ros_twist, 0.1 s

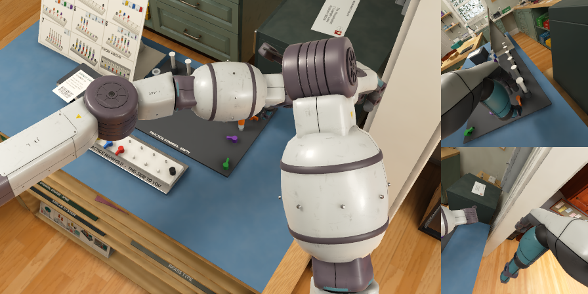R 792 -155 492, 0 0 -100, 100 0 0, 119, tips 21 -14 152, 30 130 154, 6 130 155. L 946 203 60, 11 7 -99, 29 -96 -3, 39, tips 21 -28 153, 34 -87 155, 9 -88 154. Base. Camera 285 -440 1189, 36 44 -82, 76 -65 -2

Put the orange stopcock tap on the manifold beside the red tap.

right_twist: {linear: {x: 0.000, y: 0.000, z: 0.000}, angular: {x: 0.00, y: 0.00, z: 0.00}}
right_gripper: {position: 0.119}
right_thumb: {thumb_x: 0.000, thumb_y: 0.000, thumb_z: 0.000}
right_index: {index_x: 0.000, index_y: 0.000, index_z: 0.000}
right_middle: {middle_x: 0.000, middle_y: 0.000, middle_z: 0.000}
left_twist: {linear: {x: 0.005, y: 0.020, z: -0.068}, angular: {x: 0.00, y: -0.01, z: 0.13}}
left_gripper: {position: 0.039}
left_thumb: {thumb_x: 0.000, thumb_y: 0.000, thumb_z: 0.000}
left_index: {index_x: 0.000, index_y: 0.000, index_z: 0.000}
left_middle: {middle_x: 0.000, middle_y: 0.000, middle_z: 0.000}
cmd_vel: {linear: {x: 0.000, y: 0.000}, angular: {z: 0.00}}
